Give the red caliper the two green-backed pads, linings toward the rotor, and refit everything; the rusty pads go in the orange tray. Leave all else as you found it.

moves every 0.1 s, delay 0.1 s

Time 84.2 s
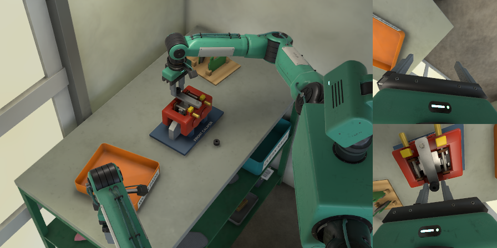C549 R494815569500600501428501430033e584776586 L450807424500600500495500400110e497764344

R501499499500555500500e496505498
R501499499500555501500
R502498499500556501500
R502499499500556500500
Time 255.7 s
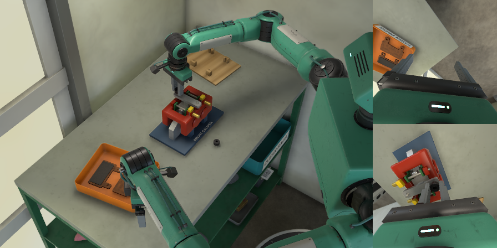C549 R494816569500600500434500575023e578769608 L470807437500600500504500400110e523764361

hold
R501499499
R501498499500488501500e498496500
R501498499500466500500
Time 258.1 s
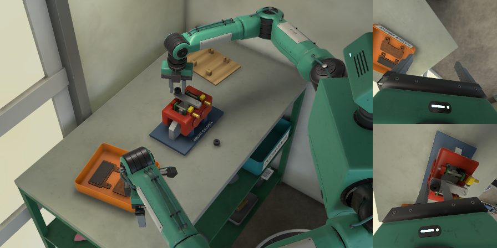C549 R494815569500600500599500511033e578765609 L470807437500600500504500400110e523764361

R502499499501444500500e497498499
R501498499501444500500
R501498499500445500500
R501498499500445500500
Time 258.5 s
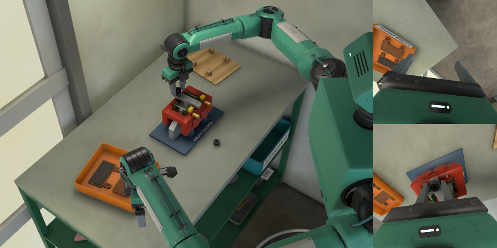C549 R494815569500600501566499575033e578765609 L470807437500600500504500400110e523764361

R501498499500445500500
R501498499500445500500
R501499499500457500500
R501499499500479500500
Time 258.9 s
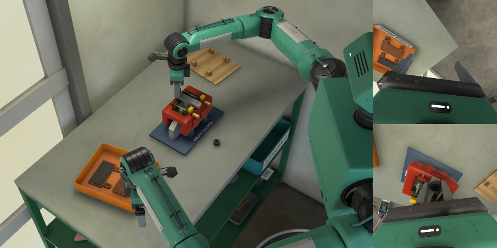C549 R494815569500600500489500599033e578765609 L470807437500600500504500400110e523764361

hold
hold
R501498499500501500467
hold
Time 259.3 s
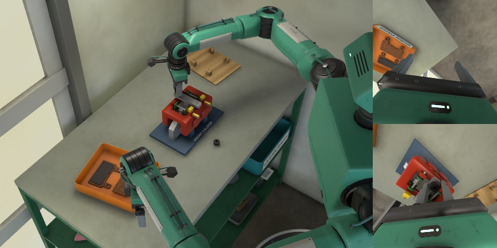C549 R494815569501600500471500596032e577765609 L470807437500600500504500400110e523764361

hold
hold
R501498499500512500500e499498500
R501499499500534501500
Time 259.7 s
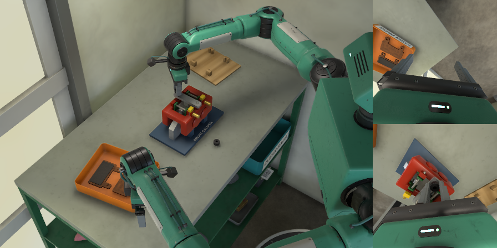C549 R494815569501600500478500598024e577764609 L470807437500600500504500400110e523764361

R501499499500550501500
R501499499500555500500
R501499499500555500500
R501499499500555501500
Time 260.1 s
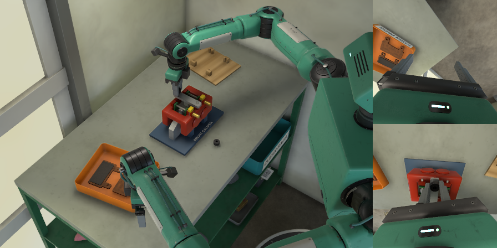C549 R494815569501600500554499584024e578765609 L470807437500600500504500400110e523764361

R501499499500555501500e497498499
R501499499500556500500
R501499499500556500500
R501499499500555501500
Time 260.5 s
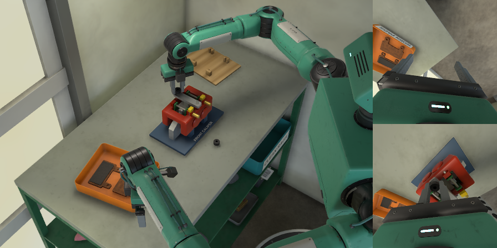C549 R494815569501600500599499516024e577765609 L470807437500600500504500400110e523764361

R501499499500555501500
R501499499500555501500
R501499499500555501500
R501499499500555501500
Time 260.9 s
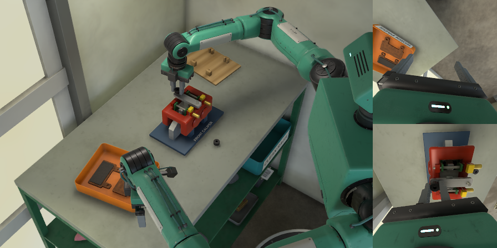C549 R494815569501600500578500438024e578766609 L470807437500600500504500400110e523764361

R501499499500556501500e498501499
R501499499500556501500
R501499499500555501500
R501499499500555501500
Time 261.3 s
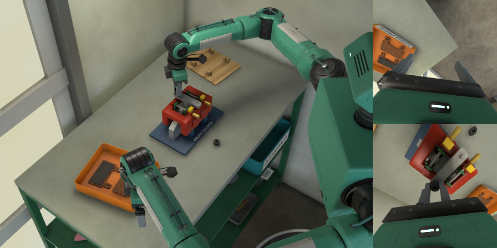C549 R494815569501600500506500400024e578766609 L470807437500600500504500400110e523764361

R501499499500555500500e498502499
R501499499500555500500
R501499499501555501500
R501499499500556500500
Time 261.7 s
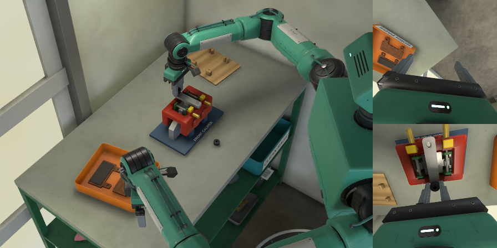C549 R494815569501600500438501421024e578767609 L470807437500600500504500400110e523764361

R501499499500556500500e497499499
R501499499500555500500
R501499499500555500500
R501499499500556500500
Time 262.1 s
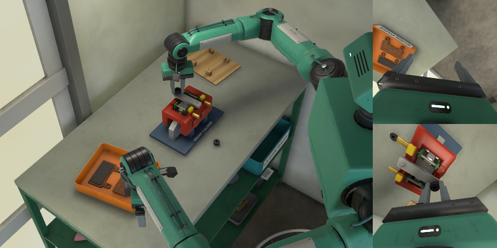C549 R494815569501600500400501493024e578767608 L470807437500600500504500400110e523764361

R501499499500555501500
R501499499500555500500
R501499499500543500500
R501499499500521501500
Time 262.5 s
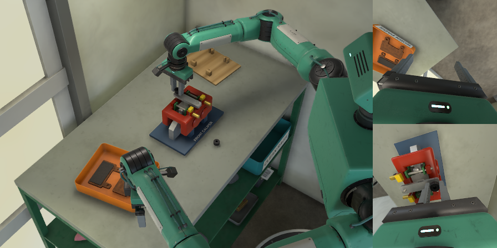C549 R494815569501600500427500568024e577768608 L470807437500600500504500400110e523764361

hold
hold
R501499499500500500510
R501499499500500500509
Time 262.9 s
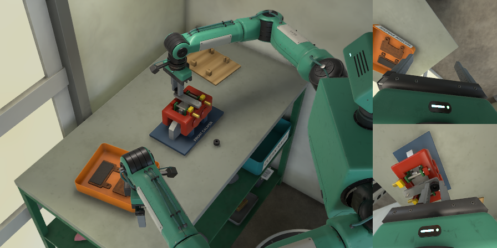C549 R494815569501600500434500575024e578768608 L470807437500600500504500400110e523764361

hold
hold
R502498499500496501500
R502498499500476500500
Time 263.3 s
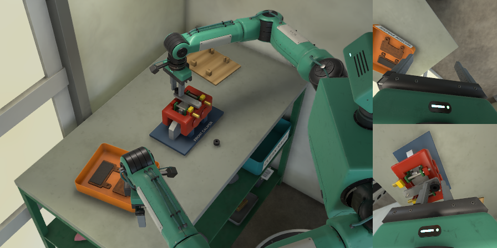C549 R494815569500600500433500574033e578768608 L470807437500600500504500400110e523764361

R501499499501456500500
R500499499501447500500e496497499
R501498499500445500500
R501498500500445500500
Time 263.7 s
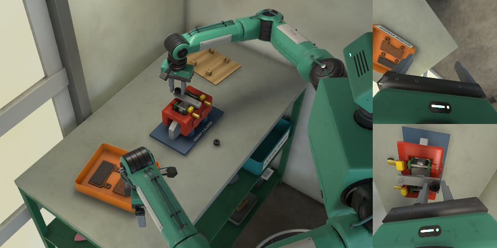C549 R494815569500600501400500509033e578767608 L470807437500600500504500400110e523764361

R502499499500444500500
R501499499500444500500
R501499499500445500500
R501499499501445500500
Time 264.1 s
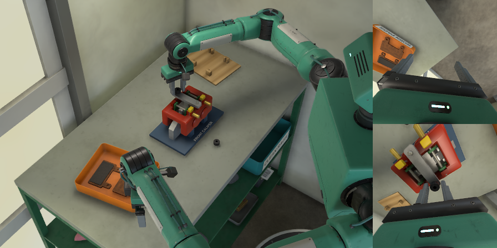C549 R494815569500600500420500440033e578767609 L470807437500600500504500400110e523764361

R501498499501445500500e496496499
R501498499500445499500
R501498499500445500500
R501499499500444500500
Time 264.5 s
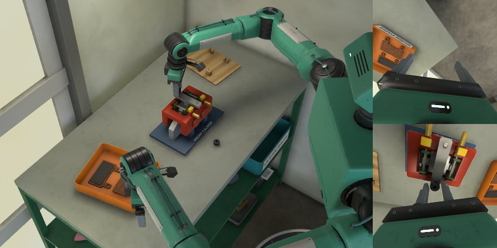C549 R494815569501600500501500400033e578766609 L470807437500600500504500400110e523764361

R501498499501444500500
R501498499501445500500
R501498499500445500500
R501499499500445500500
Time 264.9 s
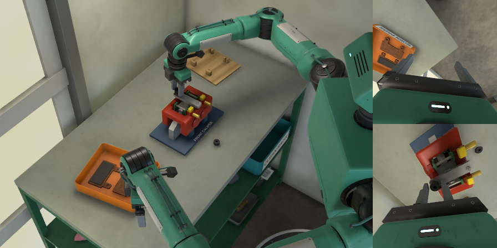C549 R494815569501600500575500434033e578766609 L470807437500600500504500400110e523764361

R501499499500445500500
R501498499500445500500e498496500
R501498499501445500500
R501498499501445500500
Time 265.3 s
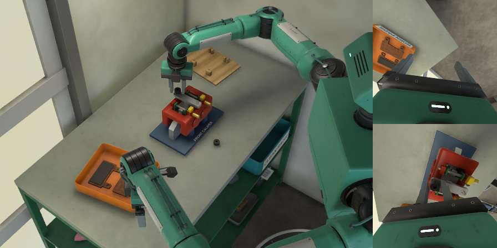C549 R494815569500600501599499511033e577764609 L470807437500600500504500400110e523764361

R502499499500445500500
R502499499500445500500
R501499499500444500500
R501499499500444500500
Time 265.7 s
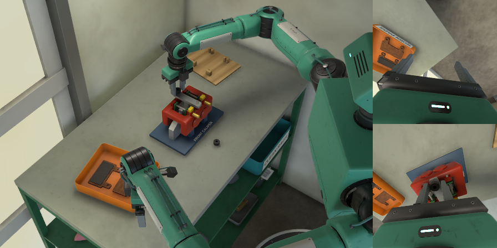C549 R494815569500600501567499575033e578765609 L470807437500600500504500400110e523764361

R501499499500445500500
R501498499500445500500
R501498499500448500500e497497499
R501498499500468500500
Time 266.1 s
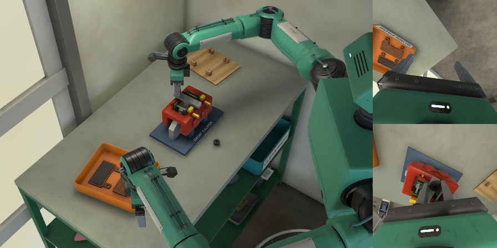C549 R494815569501600500481500598033e578764609 L470807437500600500504500400110e523764361

R501499499500489500500
hold
R501499499500500500467
hold
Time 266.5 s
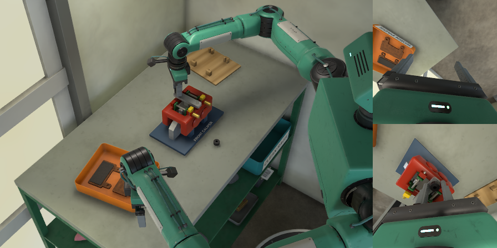C549 R494815569501600500471500596033e577764609 L470807437500600500504500400110e523764361

hold
hold
R502498499500504501500
R502498499500523501500
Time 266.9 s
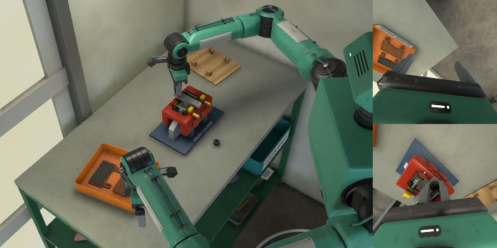C549 R494815569500600500473500596023e578764609 L470807437500600500504500400110e523764361

R502498499500544500500
R501498499500554500500
R501498499500555500500
R501498499500555500500
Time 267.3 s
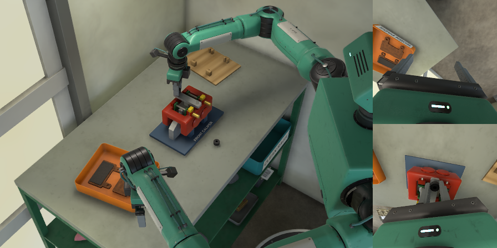C549 R494815569500600500545500590023e578765609 L470807437500600500504500400110e523764361

R501498499500556500500
R501498499500555500500e497500499
R501498499500555500500
R501498499500555500500
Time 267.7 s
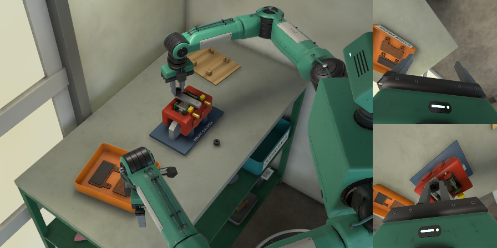C549 R494815569501600500596499527023e578765609 L470807437500600500504500400110e523764361

R501498499500555501500
R501498498500556501500
R501498498500555500500
R501498498500555501500e498501499
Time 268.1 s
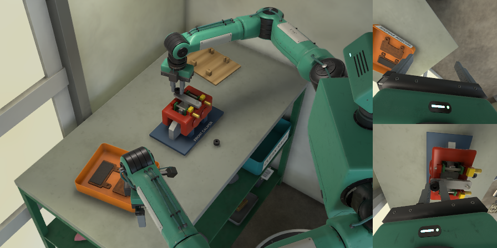C549 R494815569501600501589500455023e578766609 L470807437500600500504500400110e523764361

R501498499500555501500
R501499499500555501500
R501499499500555501500
R501499499500556501500e497499499
